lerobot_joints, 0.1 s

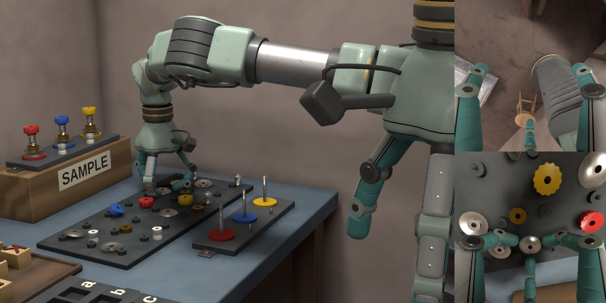R joints 105 51 104 64 45 85 65, 173 -781 9, 0 0 -100, 93 -36 0, 42, tips 0 -29 132, 25 15 132, -25 15 132. L joints 116 25 -86 98 -108 126 -58, 444 87 258, 0 0 -100, 0 -100 0, 142, tips 0 82 147, 71 -41 147, -71 -41 147. Torso joints 253. Base. Camera 826 362 468, -56 -78 -28, -81 59 -2
{"right_j1.pos": 105.3, "right_j2.pos": 51.3, "right_j3.pos": 103.9, "right_j4.pos": 64.3, "right_j5.pos": 44.9, "right_j6.pos": 84.6, "right_j7.pos": 65.4, "right_grip.pos": 29, "right_thumb_x.pos": 0.0, "right_thumb_y.pos": -28.8, "right_thumb_z.pos": 132.3, "right_index_x.pos": 24.6, "right_index_y.pos": 14.7, "right_index_z.pos": 131.9, "right_middle_x.pos": -25.5, "right_middle_y.pos": 14.7, "right_middle_z.pos": 132.0, "left_j1.pos": 116.2, "left_j2.pos": 25.1, "left_j3.pos": -86.5, "left_j4.pos": 97.6, "left_j5.pos": -108.3, "left_j6.pos": 125.5, "left_j7.pos": -58.3, "left_grip.pos": 100, "left_thumb_x.pos": 0.0, "left_thumb_y.pos": 82.0, "left_thumb_z.pos": 146.6, "left_index_x.pos": 71.1, "left_index_y.pos": -41.0, "left_index_z.pos": 146.5, "left_middle_x.pos": -71.1, "left_middle_y.pos": -41.0, "left_middle_z.pos": 146.5, "t1.pos": 252.9, "forward.pos": 0.0, "left.pos": 0.0, "turn_left.pos": 0.0}

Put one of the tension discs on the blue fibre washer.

{"right_j1.pos": 105.1, "right_j2.pos": 51.5, "right_j3.pos": 104.2, "right_j4.pos": 64.2, "right_j5.pos": 44.9, "right_j6.pos": 84.5, "right_j7.pos": 65.4, "right_grip.pos": 24, "right_thumb_x.pos": 0.0, "right_thumb_y.pos": -24.5, "right_thumb_z.pos": 132.4, "right_index_x.pos": 21.6, "right_index_y.pos": 11.7, "right_index_z.pos": 132.9, "right_middle_x.pos": -21.5, "right_middle_y.pos": 12.7, "right_middle_z.pos": 133.0, "left_j1.pos": 116.3, "left_j2.pos": 25.0, "left_j3.pos": -86.5, "left_j4.pos": 97.5, "left_j5.pos": -108.3, "left_j6.pos": 125.5, "left_j7.pos": -58.3, "left_grip.pos": 100, "left_thumb_x.pos": 0.0, "left_thumb_y.pos": 82.0, "left_thumb_z.pos": 146.6, "left_index_x.pos": 71.1, "left_index_y.pos": -41.0, "left_index_z.pos": 146.5, "left_middle_x.pos": -71.1, "left_middle_y.pos": -41.0, "left_middle_z.pos": 146.5, "t1.pos": 252.7, "forward.pos": 0.1, "left.pos": 0.1, "turn_left.pos": 0.0}
